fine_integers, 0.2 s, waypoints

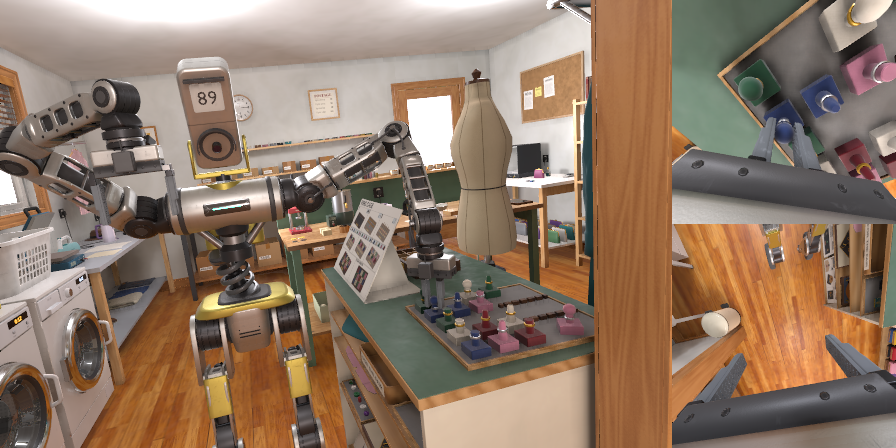R 378 -142 385, 0 0 -100, 0 100 0, 110. L 301 470 53, 0 0 -100, 75 67 0, 23. Base. Camera 1170 57 447, -96 21 -17, 23 97 -12
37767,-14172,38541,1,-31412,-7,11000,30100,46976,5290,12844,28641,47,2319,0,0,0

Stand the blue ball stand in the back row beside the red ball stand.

37710,-14192,38563,2,-31412,-7,11000,30100,46976,5490,12839,28638,52,4,71,0,0
